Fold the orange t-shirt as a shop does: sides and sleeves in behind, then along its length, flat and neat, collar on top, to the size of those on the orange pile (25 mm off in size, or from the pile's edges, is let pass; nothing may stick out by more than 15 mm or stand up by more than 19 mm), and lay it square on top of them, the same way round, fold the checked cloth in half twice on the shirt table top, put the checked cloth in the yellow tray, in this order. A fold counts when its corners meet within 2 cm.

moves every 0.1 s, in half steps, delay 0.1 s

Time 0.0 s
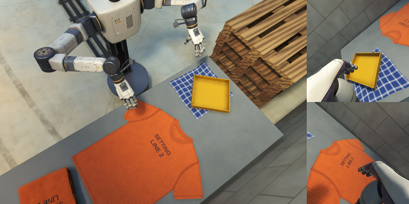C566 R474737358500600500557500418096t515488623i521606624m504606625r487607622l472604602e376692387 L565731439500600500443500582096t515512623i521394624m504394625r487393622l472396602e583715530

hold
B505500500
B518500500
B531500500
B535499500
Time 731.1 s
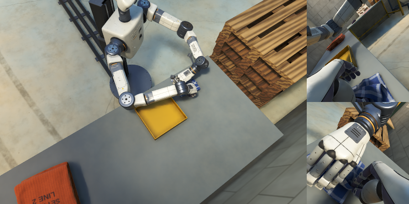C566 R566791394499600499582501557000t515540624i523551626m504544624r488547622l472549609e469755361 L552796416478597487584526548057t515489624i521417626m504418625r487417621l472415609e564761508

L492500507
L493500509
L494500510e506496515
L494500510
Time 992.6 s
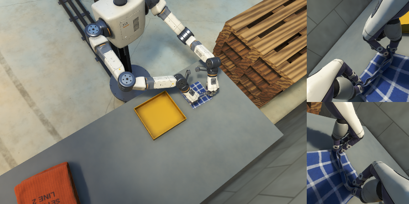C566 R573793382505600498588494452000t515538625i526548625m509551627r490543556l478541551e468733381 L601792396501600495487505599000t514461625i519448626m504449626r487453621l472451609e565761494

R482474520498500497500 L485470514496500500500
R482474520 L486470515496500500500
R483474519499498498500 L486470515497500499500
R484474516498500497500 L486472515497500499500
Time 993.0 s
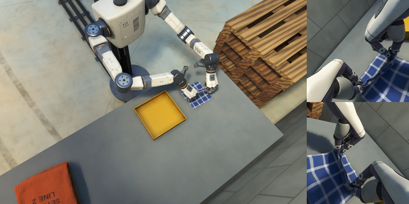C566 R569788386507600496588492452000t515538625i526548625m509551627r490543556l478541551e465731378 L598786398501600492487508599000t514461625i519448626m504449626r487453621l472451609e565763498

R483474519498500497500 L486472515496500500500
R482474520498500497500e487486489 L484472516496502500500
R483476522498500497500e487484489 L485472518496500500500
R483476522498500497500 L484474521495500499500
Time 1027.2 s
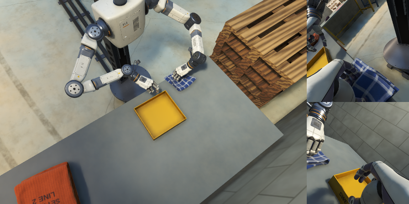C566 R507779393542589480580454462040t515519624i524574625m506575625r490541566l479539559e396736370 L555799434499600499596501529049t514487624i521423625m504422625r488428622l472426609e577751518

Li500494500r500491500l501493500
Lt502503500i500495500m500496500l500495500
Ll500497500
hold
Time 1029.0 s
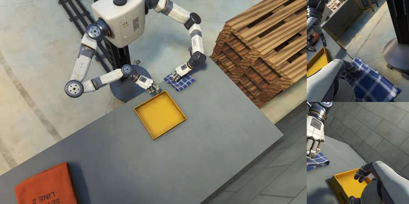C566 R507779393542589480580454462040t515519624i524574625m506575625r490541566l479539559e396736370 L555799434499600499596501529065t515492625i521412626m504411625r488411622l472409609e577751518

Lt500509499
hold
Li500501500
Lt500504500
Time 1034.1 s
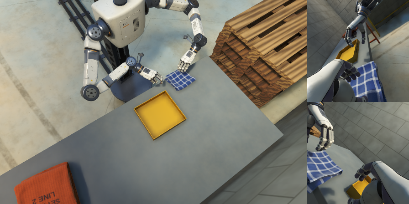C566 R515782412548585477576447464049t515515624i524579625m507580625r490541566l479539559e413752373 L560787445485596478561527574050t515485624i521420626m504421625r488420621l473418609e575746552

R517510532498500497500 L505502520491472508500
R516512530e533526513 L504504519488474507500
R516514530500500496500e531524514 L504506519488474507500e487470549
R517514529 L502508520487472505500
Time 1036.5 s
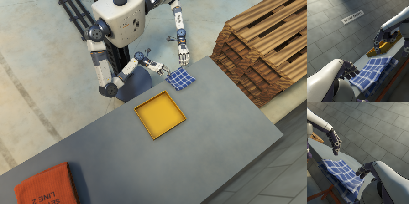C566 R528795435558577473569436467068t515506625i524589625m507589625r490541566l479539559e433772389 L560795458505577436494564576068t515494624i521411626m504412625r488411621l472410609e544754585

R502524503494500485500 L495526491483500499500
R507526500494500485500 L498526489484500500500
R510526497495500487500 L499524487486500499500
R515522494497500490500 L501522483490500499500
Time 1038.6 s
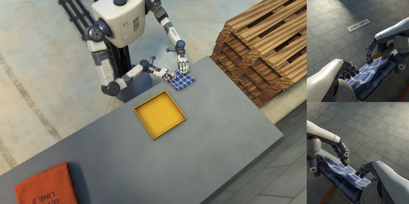C566 R540803430569564467558423472070t515504624i524589625m507589625r490541566l479539559e437775392 L560804444506564423495577564070t515496624i521411626m504411625r488410621l473410609e523782569

R498492504 L499492503
R497492502 L499490503
R497490502e504494495 L498490504
R498490504 L498490504
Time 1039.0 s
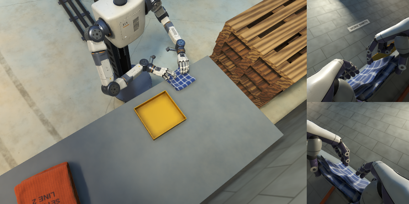C566 R540802431569564467558423472070t515504624i524589625m507589625r490541566l479539559e437775392 L560802444506564423495577564070t515496624i521411626m504411625r488410621l473410609e524781570

R499488505 L498490504
R498490504 L498490504e513488511
R498490504 L498488504e513488511
R498490504 L498488504
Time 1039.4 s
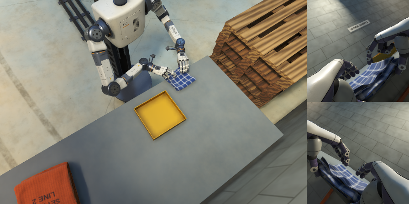C566 R539800431569564467558423472070t515504624i524589625m507589625r490541566l479539559e438774391 L559800445506564423495577564070t515496624i521411626m504411625r488410621l473410609e525780571

R498490504 L497490502
R498488501 L497490502
R498490501 L498490501
R499492503 L499492503
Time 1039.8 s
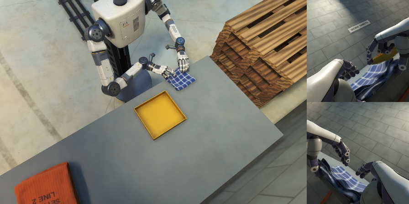C566 R539798432569564467558423472070t515504624i524589625m507589625r490541566l479539559e437774391 L559797446506564423495577564070t515496624i521411626m504411625r488410621l473410609e527778573

R499494503 L499494503
hold
hold
hold
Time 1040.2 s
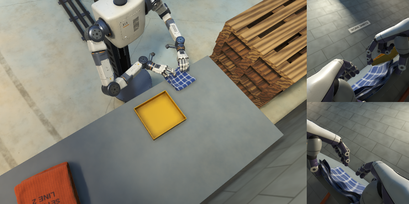C566 R539796432569564467558423472070t515504624i524589625m507589625r490541566l479539559e438773391 L559796446506564423495577564070t515496624i521411626m504411625r488410621l473410609e528777574

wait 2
R500498500
L498498501
R498496501 L498496504
R498496501 L498496504
R499496503 L498496504
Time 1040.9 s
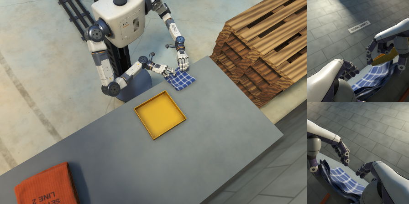C566 R539796432569564467558423472070t515504624i524589625m507589625r490541566l479539559e438773391 L558796446506564423495577564070t515496624i521411626m504411625r488410621l473410609e528777574

R499494503 L499494503
R499492503 L498492501
R500492500 L500492500
R501492497 L500492500
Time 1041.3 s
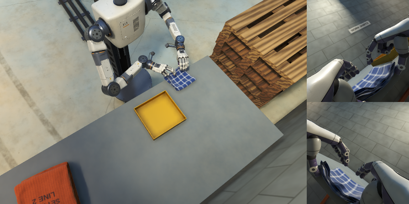C566 R538794433569564467558423472070t515504624i524589625m507589625r490541566l479539559e438773391 L558794447506564423495577564070t515496624i521411626m504411625r488410621l473410609e528776575

R501492497 L502492499
R502492499 L501492497
R502494499 L502494496
R502494499 L502494496
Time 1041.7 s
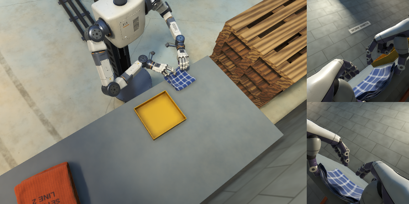C566 R539793433569564467558423472070t515504624i524589625m507589625r490541566l479539559e438773391 L558793446506564423495577564070t515496624i521411626m504411625r488410621l473410609e530775576

R501494497
hold
hold
hold
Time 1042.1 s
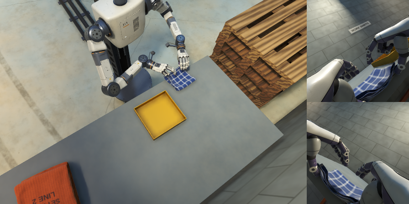C566 R539792432569564467558423472070t515504624i524589625m507589625r490541566l479539559e438773390 L558792446506564423495577564070t515496624i521411626m504411625r488410621l473410609e531774575

R497510502t500510500i500494500m500495500e502498499 L500508504t500494500i500510500m500510500r500505500l500504500
R492516502 L501516506501498502500l500504500
R492514502t500504500i500494500m500495500 L501514506m500505500r500505500l500503500
Rt500503500i500494500m500495500 Lt500495500m500503500r500505500l499499499
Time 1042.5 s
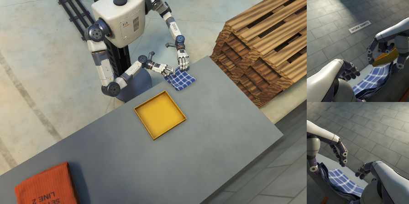C566 R538794433570564467558423472057t515512625i524584625m507585625r490541566l479539559e438773390 L558794447506564423494577564057t515491624i521419626m504419625r488414621l473416611e529775575

R500502500t500502500i500496500m500495500 Lt500496500r500505500l499497498
Rt501500500i500499500m500500501 Lt499500500m500501500r500507500l499494498
Rt500506499i500497500m500498500r500500499l500500499 Lt500495500i500505500m500502500r500509500l499492498
R500502500t500507500i500495500m500492500r500499500l500499500 L501502502t500492500m500505500r500505500l499501498
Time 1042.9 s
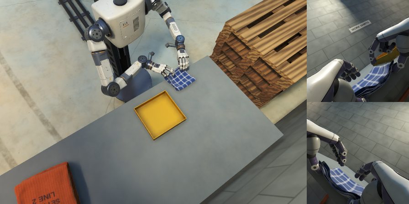C566 R538795433569564467558423472053t515513625i524580625m507582625r490541566l479539559e437773390 L559795447506564424494577564053t515488624i521421626m504420625r488421621l473416611e528775575

R497510499t500510500m500488500 L502510503501502497500t500489500i500506500r500505500l499506499
R496514500498500501500t500504500i500495500m500495500r500500501l500500501 L503514505t500496500i500506500m500505500r500504500l500509499
R496510500t500503500i500495500m500496500 L502510503t500496500m500505500l500509500
Rt500502500m500498500 Lm500501500r500505500l500510500
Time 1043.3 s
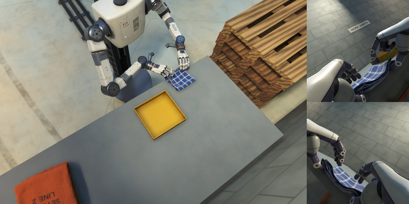C566 R537796432569564467558423473037t515521624i524574625m507573625r490540566l479539560e437773391 L559796448506564424495577564038t515479624i521428626m504426625r488428621l472421609e527776575

Rt500504499i500499500m500496499r500500499l500500499 Lt501490498i500505499m500503499r500505500
Rt500501500i500499500m500499500r499500500l501500500 Lt500499500i500502500m500501500
Rt500504499i500498499m500498499r500500499l500500499 Li500502500r500501500
R497504499t500503500i500496500m500496500r500500501l501500500 L500504500t499499501i500504500m500504500r500504500l500504500
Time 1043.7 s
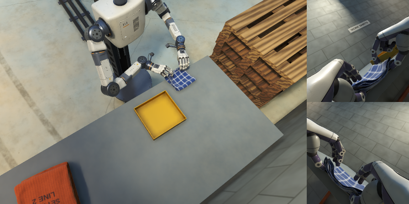C566 R537797432569564467558423473031t515524624i524571625m506570625r490540566l479539560e436773391 L559797448506564424495577564029t516474624i521432625m504429625r488433621l472430609e526777575

R495508499502500499500i500496500 L502510503m500505500r500503500
R495510499t500502501m500496501 L502510503501498502500t500495500m500505500
Rt500502500i500496500m500497500 L501506502t500496500m500504500
Rt500503500i500496500m500497500 L500500500500500500500t500496499i500502500m500501500r500504500l500504500
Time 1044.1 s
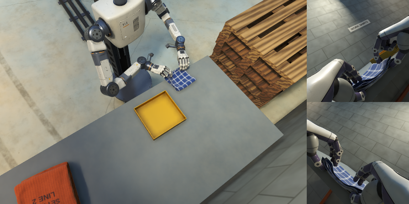C566 R536798432569564467558423472024t515527624i524567625m506566625r490540566l479539560e436774391 L559798448506565424494576564023t515472625i521436625m504434625r488436621l472434609e525777575

Rt500504499i500498500r500500499 Lt500499500i500501500m500501500r500502500l500502500
Rt499500500m500499500 Lt500496499i500502500m500501500r500504500l500504500
Rt500503500i500499500m500498500 Lt501490497i500504498m500503499
Rt501510498i499495499m500495498r500500497l500500498 Lt500500501i500499500m500502500r500498500l500498500
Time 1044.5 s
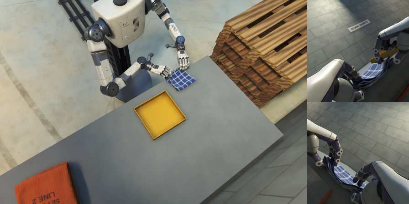C566 R536798432569564467558423472019t515530624i524564625m506563625r490540566l479539559e435774391 L559798448506565424495576564017t515469624i521438625m504435625r488439622l472437609e525777575

Rt500501500i500499500m500501500r500500501l499500500 Lt500503501
Rm500502501r500500501l500500501 Lt499504501i500498501m500499500r500502500l500501500
Lt500495499i500503500m500501500r500505500l500505500
hold
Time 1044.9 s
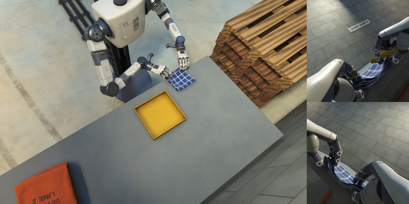C566 R536798432569564467558423472016t515532624i524563625m506563625r490540566l479539560e435774391 L559798448506565424495576564017t515469624i521437625m504437625r488439622l472437609e525777575

Lt500496499
Lt500498500m500502500r500501500
Lt500501500r500501500l501501500
R498500501t500503501i500496501m500494500 L500502500t500499500i500501500
R495506503 L500506504t500495498i500504499m500502499r500501500l500501500
R491510505t500504500i500495500m500494499 L499510510t501489497i500506498m500503499l500501500
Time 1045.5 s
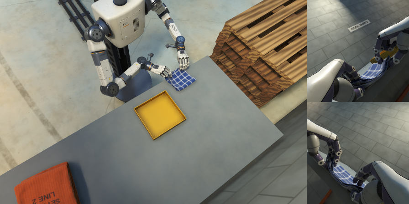C566 R536798432569564467558423472016t515531624i524563625m506563626r490540566l479539560e435774391 L559798448506565424495576564009t515464623i521441625m504439625r488443621l473441609e525777575

Rt500506500i500493500m500494500 L499508510498500501500t501490497m500503499r500501500
Rt500506500i500493500m500494500 Li500504499
Ri500494500m500495500 Li500505499m500502500r500501500l500501500
R500502500t500506499i500492498m500493499 Lt501492497r500501500
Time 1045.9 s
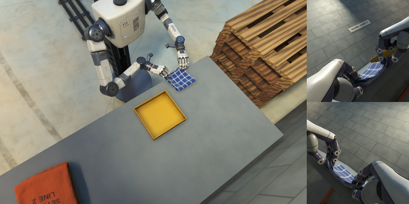C566 R535799433569564467558423472004t515536625i524556626m507555626r490540566l479539560e435774391 L559799450506564423495577564003t516459622i521442624m504441624r488444622l472442609e522778575

Rt500508499i500492498m500493499 Li500506498m500503499r500502500l500501500
Rt500505499i499494499m499494499 Ll500501500
Rt500512497m499494497r500500499l500500499 Ll500501500
Rt501519494i496492497m498491495r500500497l500500497 Lt501491497
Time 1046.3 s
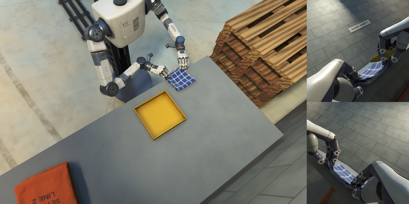C566 R535799433569564467558423472002t516535626i526552626m507553628r490540566l479539560e435774391 L559799450506564423495577564002t516460623i521443625m504442624r488446622l472443609e522778575

Rt501523492i497490496m499489494
Rr500500497l501500497
Rr500500497l501501497
Rr500500497
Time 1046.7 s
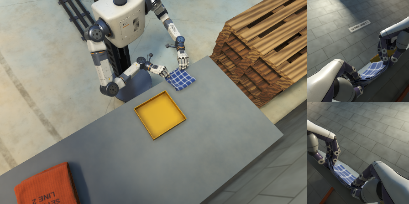C566 R535799433569564467558423472001t515535626i524549625m507553627r490540563l479539557e435774391 L559799450506564423495577564002t516459623i521443625m504442624r488446622l472444609e522778575

R500500500499500503500r500500497l500500498
Rr500500497l500500498
Rl500500498
Rr500501497l500501498
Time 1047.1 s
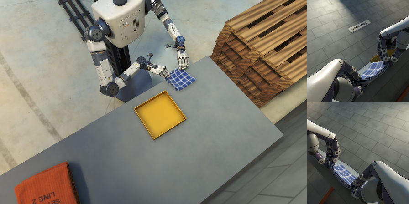C566 R535799433569565467559424472001t515535626i525549625m508553627r490540560l479540554e435774391 L559799450506564423495577564002t516459623i521443625m504442624r488446622l472444609e522778575

Rt502528490i496490496m497487493l500501498 Lt501487495i499508497m500503499
Lt501486495i499509497m500504499
Rt502529490m498486493r499501499l500501499
Ll500501500
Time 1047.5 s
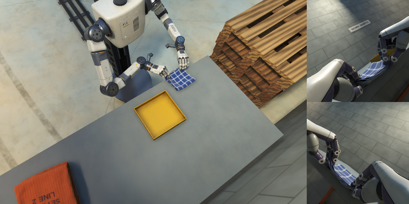C566 R535799433569565467559424472001t514535626i525549625m504553627r491541557l479541551e435774391 L559799450506564423495577564001t516459623i521443625m504442624r488446622l472444609e522778575

Rt503529489r499502499 Lt502486494i500510496m500504498r500501500
hold
hold
Li499510497
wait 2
Lr500501500l500501500
Lt501485494m500504499e484512493
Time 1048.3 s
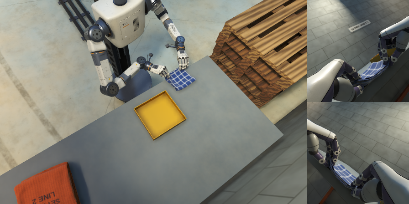C566 R535799433569565467559424473001t514535626i525549625m503552627r490543556l478542551e435774391 L559799450506564423495577564001t516459623i521443625m504443624r488447622l472445609e522778575

Li499510496e468522484
L499500498e458526476
R499498498 L501498497502500499500i500511496m500505498e464520479
R501494497501500502500 L502494499e486510488
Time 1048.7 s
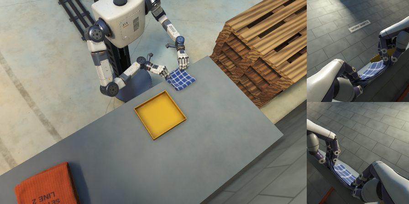C566 R535799433569565467559424472001t514535626i525549625m503552627r490543556l478542551e435775391 L559799450506564423495577564001t515459623i520443625m504443625r488447622l472446609e517782572

R502486496502500503500 L502486496504500500500e511498503
R506478494503502505500 L504478495507500500500e540482513
R507470491504502507500 L507472491510500501500e566466521
R508464490506500510500 L507466489514500501500e591450525
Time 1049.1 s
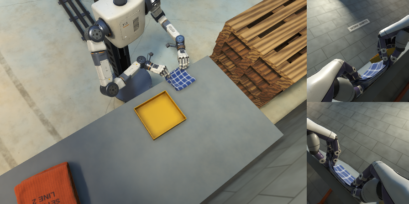C566 R535797432567567468560425471001t514535626i525549625m503552627r490543556l478542551e435774390 L560797449506566425495575566001t516459623i522443625m504443625r488448622l472446609e518782572

R511460487507500512500 L507460484514500501500e602444519
R511458484507500512500 L508456482513502499500e579460504
R513460483505500513500 L509458481513500502500e540494481
R514462480505500513500 L511460479515500503500e515518466
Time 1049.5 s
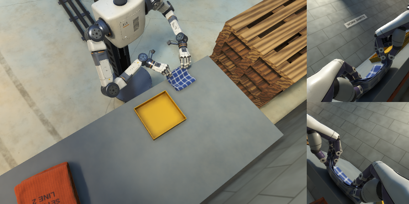C566 R537789430562573471566432468001t514535626i525549625m503552627r490543556l478542551e438770387 L561790446506573432495568573001t516459623i522443625m504443625r488448622l472446609e536772575

R516462479505500513500 L516462479515498503500
R516462476507500512500e520466479 L516462476514500501500
R516464476507500512500 L516466476514500501500
R518464475505500513500 L515466475514500501500
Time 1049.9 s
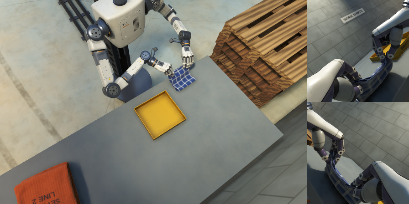C566 R540782426555579474571439465001t514535626i525549625m503552627r490543556l478542551e441764383 L564782442505580440494560580001t516459623i522443625m504443625r488448622l472446609e539776567

R518466475505500513500 L517466474514498501500
R518466475505500513500 L517466474512500500500
R519468473506500510500 L519468473512500500500
R519468473506500510500e513464483 L519470473512500500500
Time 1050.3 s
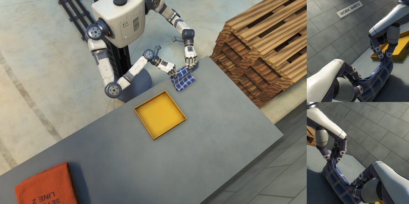C566 R543775421547585477577447463001t514535626i525549625m503552627r490543556l478542551e445758380 L567775437504585448493552585001t516459623i522443625m504443625r488448622l472446609e547777557

R518472471506500510500e513462483 L518470471512500500500
R519470470503500510500 L518470471512500500500
R519470470503500510500 L520470472512500500500
R520470472505500509500 L520472472510500501500
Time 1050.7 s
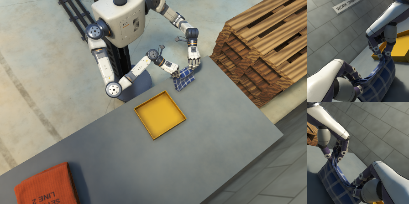C566 R547769415541589480580454461001t514535626i525549625m503552627r490543556l478542551e448751377 L571770432504589455493545589001t516459623i522443625m504443625r488448622l472446609e555775546

R520470472505500509500 L518472471510500501500
R518470471503500510500 L516470472510500501500
R514468473503500510500 L515466475509500499500
R512466477504500507500m502487493 L514464476507500500500
